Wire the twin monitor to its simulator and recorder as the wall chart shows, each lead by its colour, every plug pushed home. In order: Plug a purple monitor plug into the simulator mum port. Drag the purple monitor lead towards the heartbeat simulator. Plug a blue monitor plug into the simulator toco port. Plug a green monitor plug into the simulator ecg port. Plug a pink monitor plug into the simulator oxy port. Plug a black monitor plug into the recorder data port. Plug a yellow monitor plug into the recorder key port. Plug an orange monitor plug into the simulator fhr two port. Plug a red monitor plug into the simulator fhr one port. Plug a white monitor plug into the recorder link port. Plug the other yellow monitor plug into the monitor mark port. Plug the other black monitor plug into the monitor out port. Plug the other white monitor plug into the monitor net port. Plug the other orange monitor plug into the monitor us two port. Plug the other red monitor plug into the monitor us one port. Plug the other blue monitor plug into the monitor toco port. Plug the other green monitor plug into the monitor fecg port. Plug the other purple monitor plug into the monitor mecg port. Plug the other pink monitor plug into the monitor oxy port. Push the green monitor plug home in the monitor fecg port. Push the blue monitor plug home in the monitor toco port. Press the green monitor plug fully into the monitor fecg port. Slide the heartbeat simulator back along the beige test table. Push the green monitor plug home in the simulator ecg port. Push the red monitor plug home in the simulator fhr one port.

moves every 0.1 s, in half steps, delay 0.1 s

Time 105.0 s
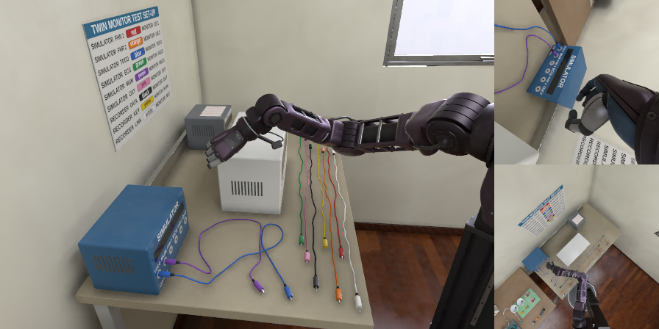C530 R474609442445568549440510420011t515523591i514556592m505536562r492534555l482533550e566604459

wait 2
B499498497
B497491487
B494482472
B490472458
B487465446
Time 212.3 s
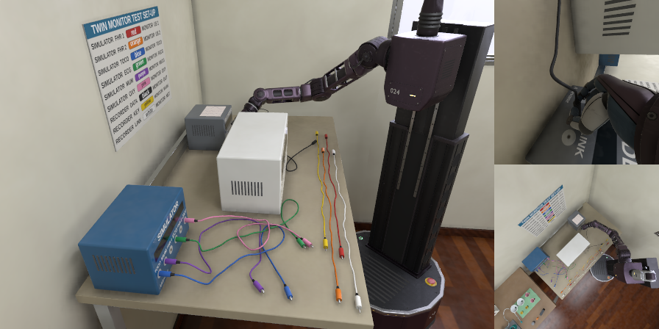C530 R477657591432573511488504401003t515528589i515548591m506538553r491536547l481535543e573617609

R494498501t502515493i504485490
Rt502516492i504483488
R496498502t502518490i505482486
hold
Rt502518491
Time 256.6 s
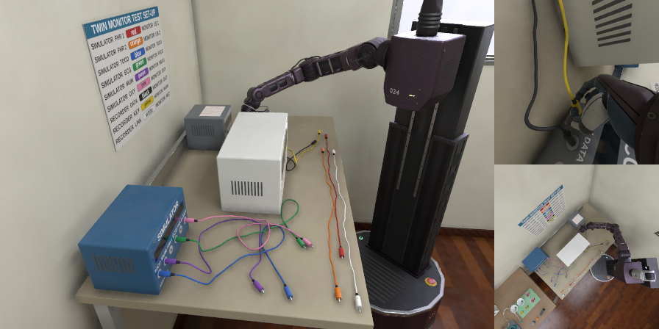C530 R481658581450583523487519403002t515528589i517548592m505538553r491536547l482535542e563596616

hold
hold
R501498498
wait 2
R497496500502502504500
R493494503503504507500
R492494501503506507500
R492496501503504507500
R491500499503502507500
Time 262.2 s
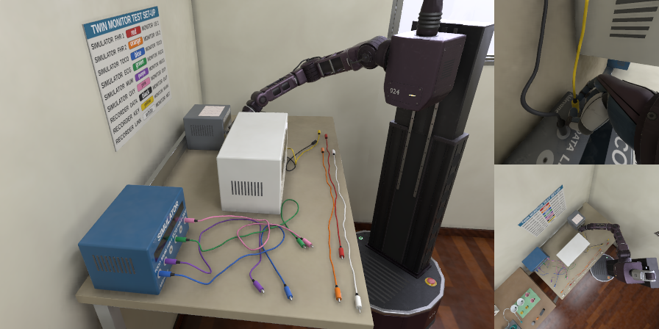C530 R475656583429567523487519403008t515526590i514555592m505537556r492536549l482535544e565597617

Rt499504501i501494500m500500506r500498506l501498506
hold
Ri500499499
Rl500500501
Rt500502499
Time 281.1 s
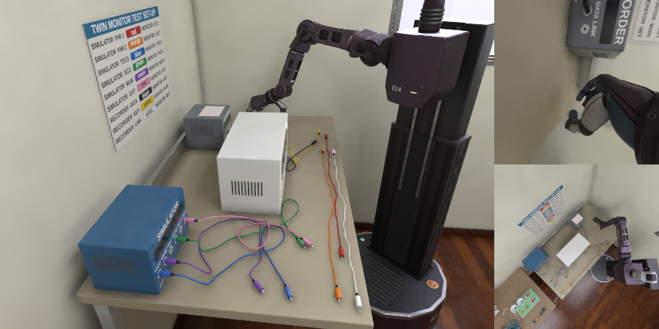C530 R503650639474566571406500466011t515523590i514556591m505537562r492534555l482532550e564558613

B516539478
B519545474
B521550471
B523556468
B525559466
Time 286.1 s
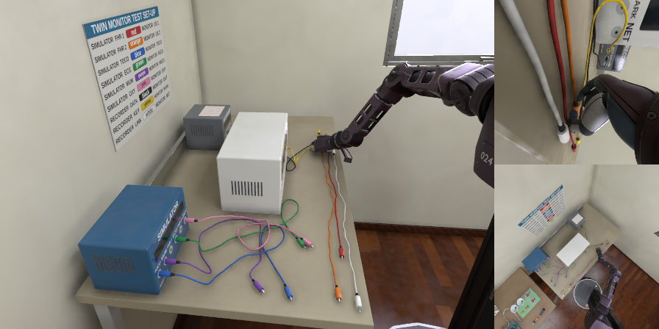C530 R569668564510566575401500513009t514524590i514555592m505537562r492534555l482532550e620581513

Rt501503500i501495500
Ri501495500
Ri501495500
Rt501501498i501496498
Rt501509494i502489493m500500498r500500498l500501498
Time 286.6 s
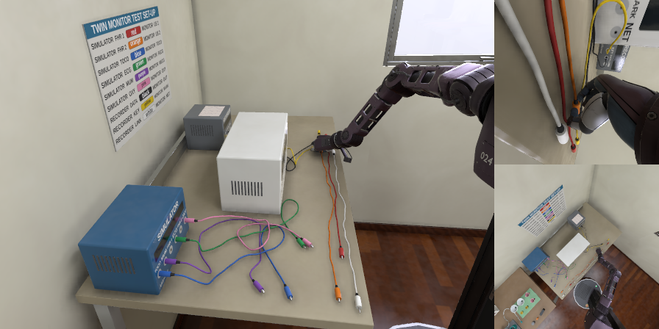C530 R569668564510566575401499513004t514527591i515550592m505537562r492534555l482532550e620581513

Rt502517489i503484488m500500497l501500498
Rt503518489i504483488r500500497l501500498
R502498497t503519489i504482488m500500497l501500498
R502484497i504481488r500500498
R501468498m500500497r500500498l500500498
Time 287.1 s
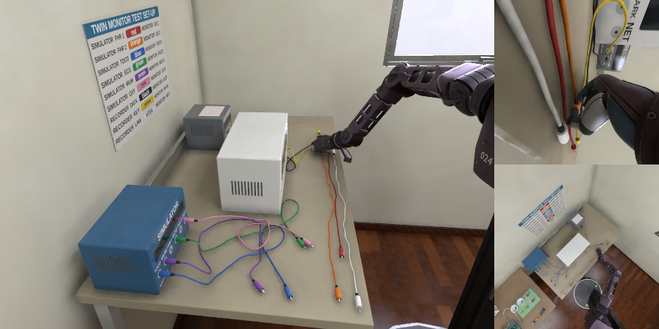C530 R569668564510566575401500513003t515528590i515549591m506537558r492534552l483533547e619579513

R500452497t501515492i503485491r500500498l500500498
R500450497t500510495i502490494m500500497r500500498
R501454498t500509495i501491494r500500498l500501498
R501468498m500500498r500500498
R500482500i502491495m500501498r500501498
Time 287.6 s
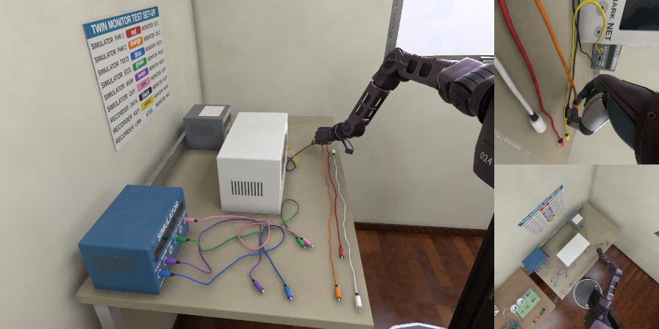C530 R570657564510566575401500513003t514527590i515549592m506537555r492534549l482533544e614566514

Rl500501499
Rt501509496
R500498497
hold
R500498493500498500500r500501499
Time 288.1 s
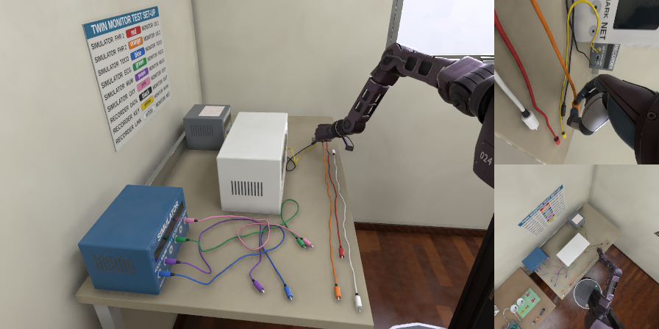C530 R569656564510566575401500513003t514527590i516549592m506538553r492535548l482535543e613565513

R499494477500490500500
R500490458500482500500e483476496
R499486436499472502500
R498482420499464502500
R496478402499456502500t501511494i502489493
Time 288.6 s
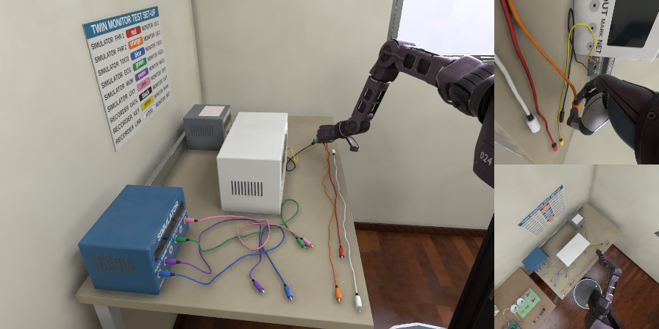C530 R569654554498566575400499498003t514527590i516549592m506538553r492536547l482535543e609558512

R497476390497450500500t501513494i502487492
R497474383497446500500t502515492i503486490
R497474380496444502500t502517491i503484489
R495474379498444503500t503519489i503482487
R496474382498444503500i504482486
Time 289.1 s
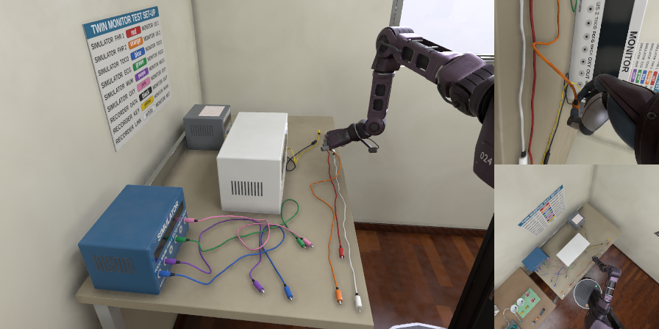C530 R568647525465567565411498454003t514528590i516548592m506538553r492536547l482535543e606550510

R495474386499446502500e481480489
R495476393497448500500
R494480408497456500500
R494484425499464502500
R496488443499472502500
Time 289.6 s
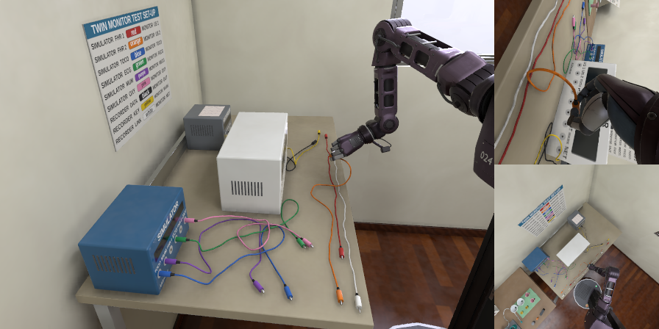C530 R566642498440567543439496421003t514528590i515549592m506538553r492536547l482535543e602545507

R499492460499480502500
R498494479t502515492i503485490r499501499l500501499
R499496492500496500500t502510495i502490494m500500499
Rt502509496i502491495
hold
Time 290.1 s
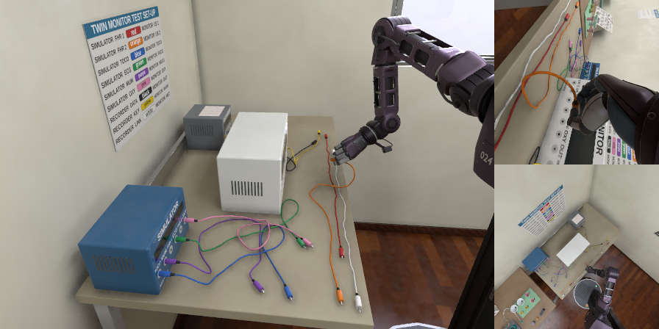C530 R565640491435567535448495414003t514527590i515549592m506538552r491536546l481536542e601544506

Rt501509496
B501500503
R500500497 B503501511
B505503523
B507505535
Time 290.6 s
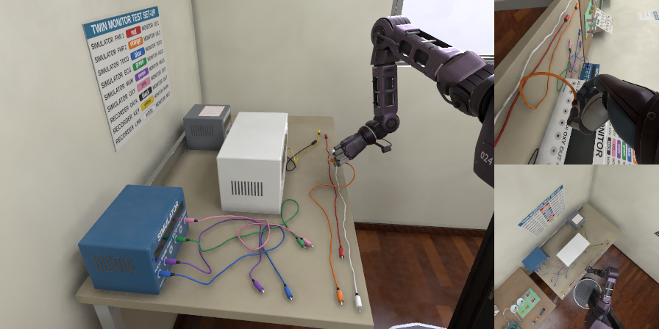C530 R563640489434567534450495413003t514528590i517548592m506538552r491536546l481536542e597544504

B510506546
B512507555
B514508563
B515509571
B516510576
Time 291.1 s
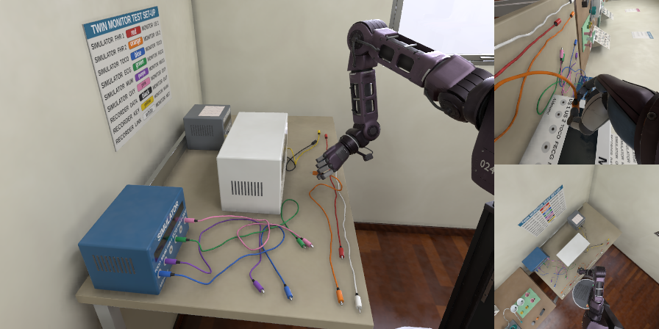C530 R542640466429567521468495405003t514528590i517548592m506538552r491536546l481536542e571544486

B517511580
B518511580
B518511580
B517511579
B516510576
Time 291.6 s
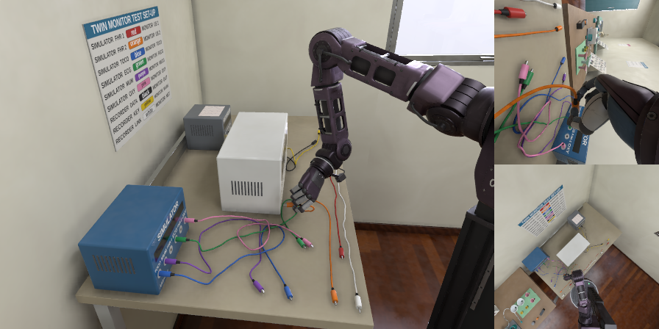C530 R520640424426567499496495400003t514528590i517548592m506538552r491536546l481536542e542544451

B515509570
Rt503508497i500491494m500500501 B514508563
B512507554
B509506544
B507505534
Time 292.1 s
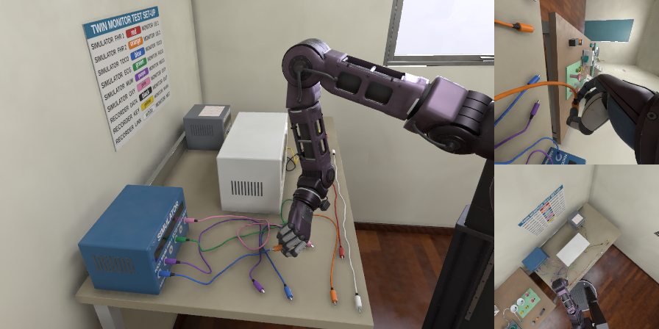C530 R512640387428567482520495402003t516527591i516548591m506538553r491536546l481536542e527544420

B505503522
B503501510
hold
hold
Rt500509496
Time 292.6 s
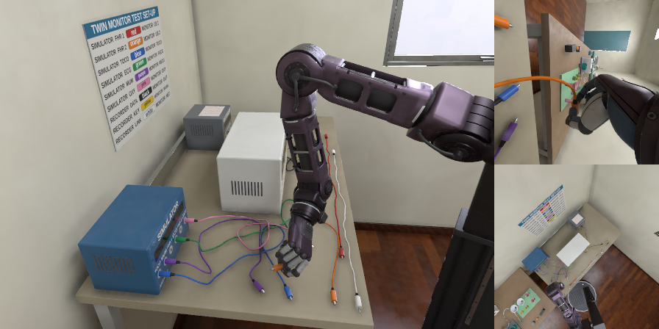C530 R511640378429567478525495403003t516527591i516548591m506538553r491536546l481536542e525544414

hold
hold
hold
hold
R486502512500504500500e501500491
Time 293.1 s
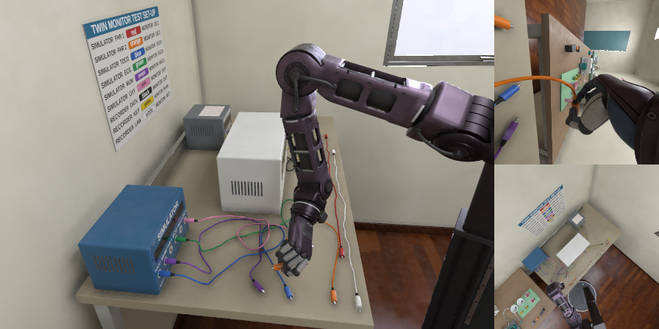C530 R511640378429567478525495403003t516527591i516548591m506538553r491536546l481536542e525544414

R471504526500506500500
R461504538500508500500
R454504544500510500500
R451508549500512500500
R449508547502512501500
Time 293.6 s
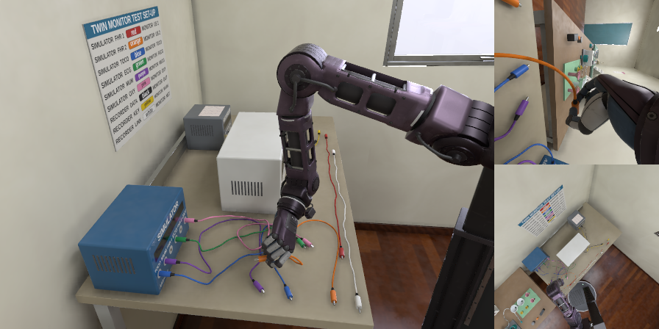C530 R501642388428567483518495402003t516527591i516548591m506538553r491536546l481536542e526545414

R450508546502512501500t500511495i501490494r500500501
R450508546500512500500t500509496i501491495
R452508547500512500500t500511494i502490494
R452506547500512500500t500509495i502491495e497522508
R450506546502510501500t500511494i500489493
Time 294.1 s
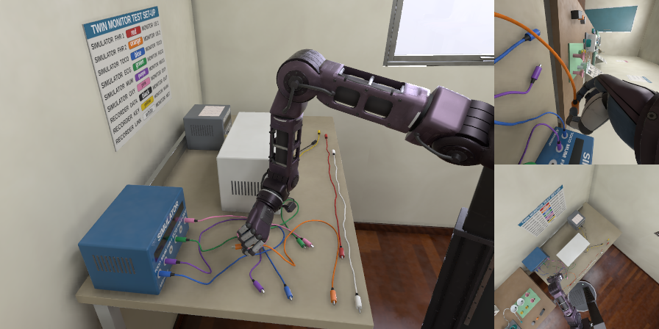C530 R487644400427568491508495400003t515528590i519548592m506538553r491536547l481536542e526549417

R450508546502510501500t501510496i499490494r500500499
R450508546502512501500
R451506549500512500500t503511495i496490493
R452506547500512500500t504513494i495488492
R452506547500512503500t505515492i498486489
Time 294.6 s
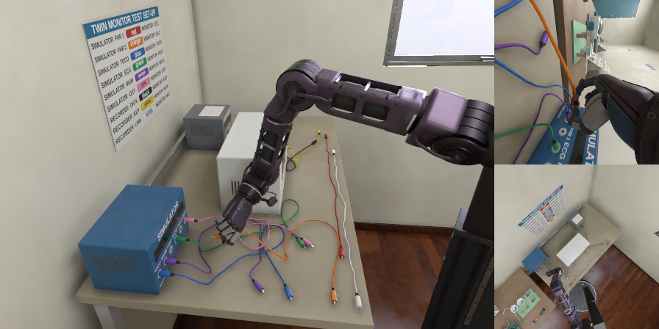C530 R474646413427568497498495400002t514528590i517548592m506538553r491536546l481536542e526555421

R450506546500512503500t505517490i503483487
R450506546500512500500t504519488i504482486
R450508546500512500500i504483487
R453510542502510501500
R460522535502508501500i504483488
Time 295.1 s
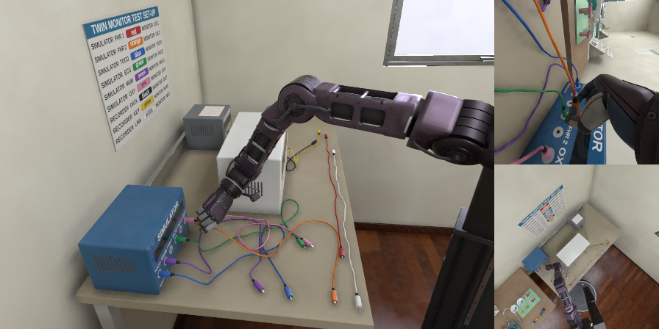C530 R460649425426568505489495401002t518528590i516548591m506538553r491536546l481536542e529566427

R470534528502508501500
R486540517
R497536505
R501522498t499517490i504484489
Rt498512494i502488493m500500499
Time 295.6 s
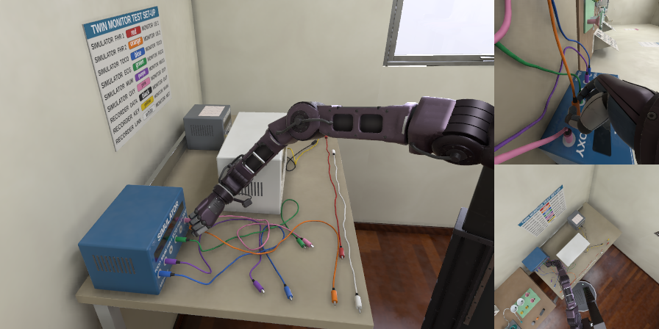C530 R456657430427567508485495401002t518528590i515548591m506538553r491536546l481536542e534580433

Rt497508496i501492495
hold
hold
Ri502491495
hold
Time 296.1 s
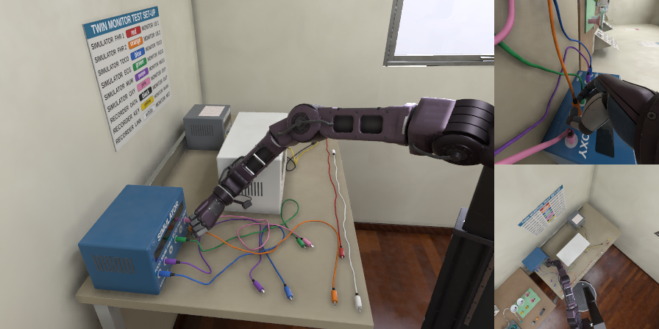C530 R456657430426567508485495401003t515528590i515548591m506538552r491536546l481536542e534581433

R505496496
hold
hold
R502496497
hold
R505490496
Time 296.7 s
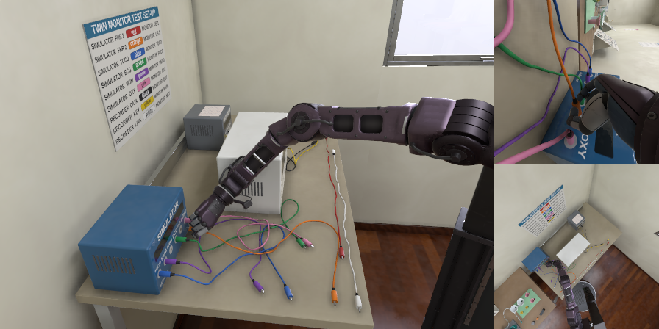C530 R456657429426567508485495401003t515528590i516548591m506538552r491536546l481536542e534580433

R513476495
R522460493
R527448492500500500500t501509496i502490494m500500501
R532438493t501511495i502488493e467424447
R535428493t501513493i502487491
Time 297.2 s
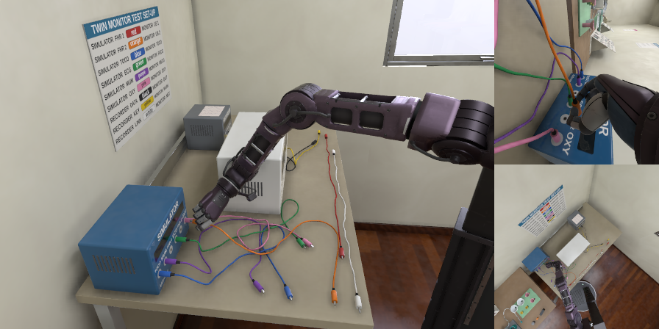C530 R461647429426567507485495401003t515528590i517548592m506538553r491536546l481536542e527564425

R535428493t502515492i502485490
R531434495t502517491i502484488
R525450496t503519489i504482486
R518462496
R512476496
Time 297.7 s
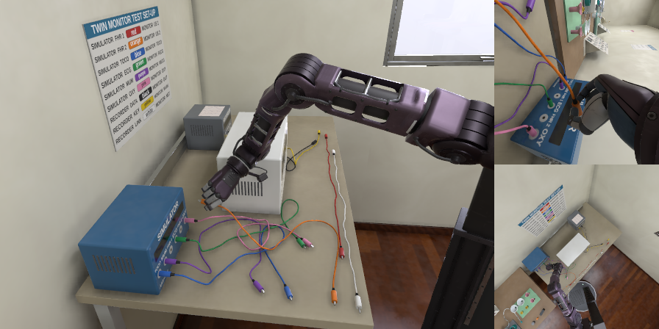C530 R468632428426567508485495401002t515528590i515548591m506538553r491536546l481536542e525549415

Rt502515492i503486490m500500499
Rt501510495i502490493
Rt501508497i502491495
hold
hold
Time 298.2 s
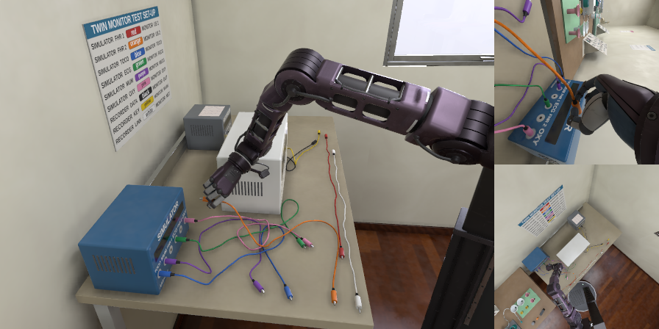C530 R468631428426567507485495401003t514528590i517548592m506538552r491536546l481536542e525548414

hold
R501500498
hold
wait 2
Re509498519
R501498498e519492536
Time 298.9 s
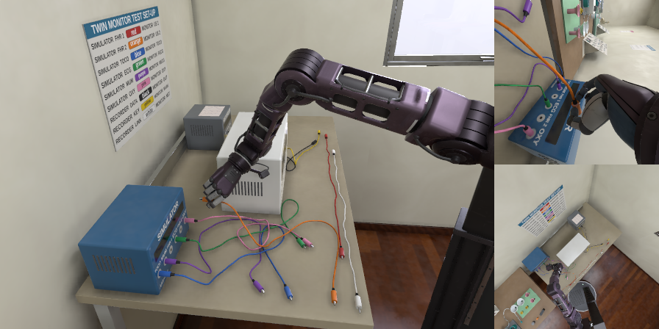C530 R468631428426567507485495401003t514528590i517548592m506538552r491536546l481536542e526548416

Re526490546
Re526494546
Re528496544
Re528500544
Re529502542
